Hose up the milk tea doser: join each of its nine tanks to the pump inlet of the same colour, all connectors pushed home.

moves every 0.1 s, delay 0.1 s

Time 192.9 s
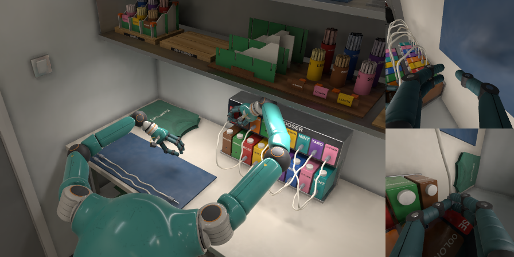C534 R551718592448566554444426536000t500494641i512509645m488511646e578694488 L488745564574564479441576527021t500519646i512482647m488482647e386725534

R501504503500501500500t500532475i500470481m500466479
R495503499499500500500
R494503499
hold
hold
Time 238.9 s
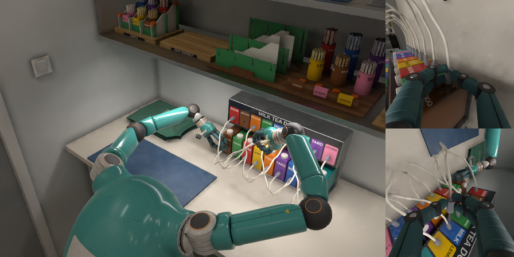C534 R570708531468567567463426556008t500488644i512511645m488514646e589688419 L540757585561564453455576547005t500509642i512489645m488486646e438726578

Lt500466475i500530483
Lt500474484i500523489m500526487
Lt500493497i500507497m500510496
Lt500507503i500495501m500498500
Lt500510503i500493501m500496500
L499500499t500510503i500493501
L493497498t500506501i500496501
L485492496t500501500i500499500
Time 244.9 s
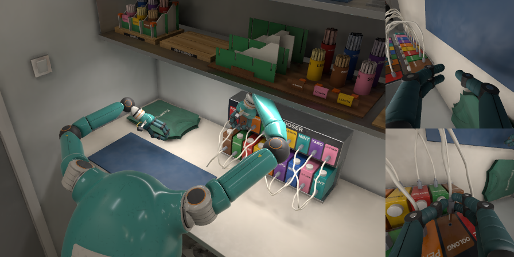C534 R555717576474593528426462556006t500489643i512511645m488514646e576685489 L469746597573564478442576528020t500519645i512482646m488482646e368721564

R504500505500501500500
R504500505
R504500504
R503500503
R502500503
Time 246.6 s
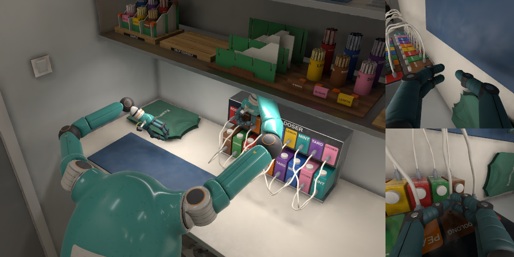C534 R561717583474592528426462556000t500495641i512509645m488512646e571686496 L469746596573564478442576528020t500519645i512482646m488482646e368721564

R508506509t500531476i500471482m500468481
R503505505
R499504502500501500500
R498504501
hold
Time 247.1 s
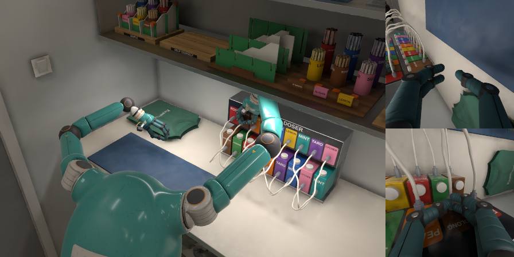C534 R562716584474592528427462557000t500494641i512509645m488511645e571686497 L469746596573564478442576528020t500519645i512482646m488482646e368721564

hold
R499502501 L500499500
R499500500t500523485i500479488m500476488e499495498 L500498501
Rt500504498i500495497m500493497e499495498 L500497501
Rt500488504i500508501m500505501 L500496500
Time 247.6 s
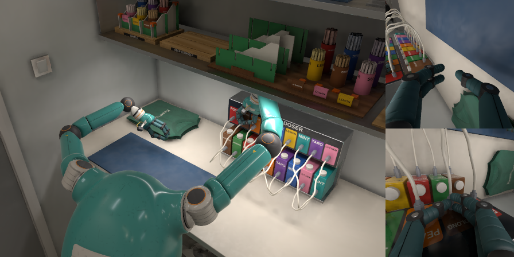C534 R562716584474593528427462557000t500494641i512509645m488511645e571685497 L469746596573564478442576528020t500519645i512482646m488482646e368721564

Rt500485505i500511503m500508502 L500496500
R499502499t500484505i500512503m500510502 L500495500
R495500492i500506501m500506501 L500495500
R490496485501500501500t500498500i500502500m500502500 L500495500
R486492481504500505500t500502500m500499500 L500495500
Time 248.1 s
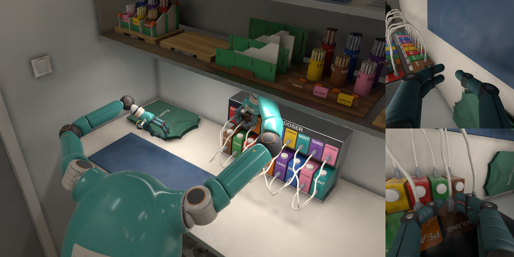C534 R561716582474593528427463557023t500479646i512518647m488519647e572685495 L469744597573564478442576528020t500519645i512482646m488482646e368720564

R485490481507500509500t500502499 L500495500
R487489482510500511500 L500495500
R488488484511500512500 L500496500
R487488482511500513500 L500496500
R485489478510499512500 L500495500
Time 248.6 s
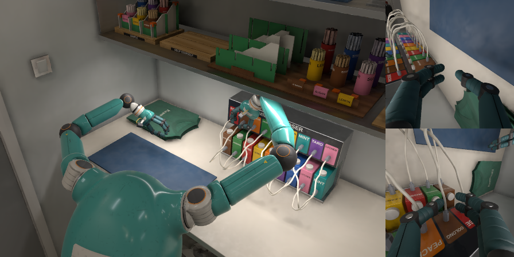C534 R554711574462584539433446551021t500481645i512518646m488518647e581687479 L469741596573564478442576528020t500519645i512482646m488482646e368719565

R482490471509499511500 L500495500
R479492464507500509500 L500495500
R478495459504500505500 L500495500
R479498458502499502500 L500495500
R483501466 L500497500
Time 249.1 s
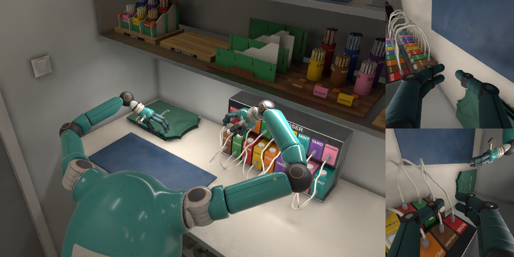C534 R542705556448567552446426540021t500481645i512518646m488518647e587690456 L469738596573564478442576528020t500519645i512482646m488482646e368718565

R487501475 L500498500
R491501483 L500498500
R494500489
R497500494
R499500497
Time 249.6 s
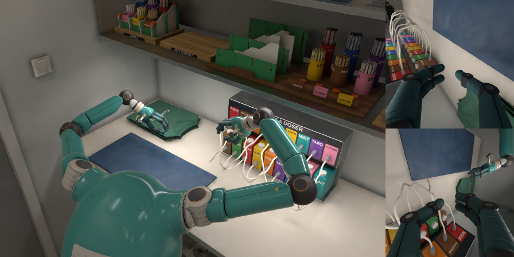C534 R536705543447567552446426540021t500481645i512518646m488518647e587689444 L469737596573564478442576528020t500519645i512482646m488482646e369718565

hold
hold
hold
hold
hold
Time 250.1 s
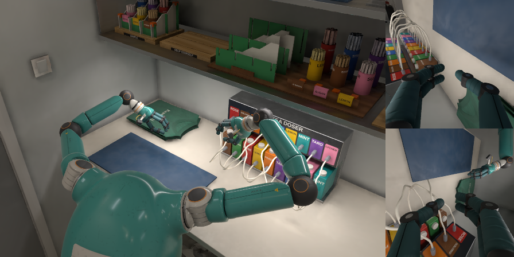C534 R536705542447567552446426540021t500481645i512518646m488518647e587689443 L469737596573564478442576528020t500519645i512482646m488482646e369718565

hold
hold
hold
hold
hold
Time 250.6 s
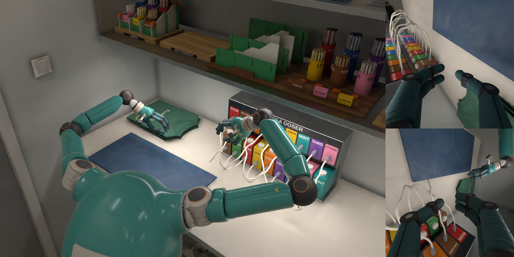C534 R536705542447567552446426540021t500481645i512518646m488518647e587689443 L469737596573564478442576528020t500519645i512482646m488482646e369718565

done
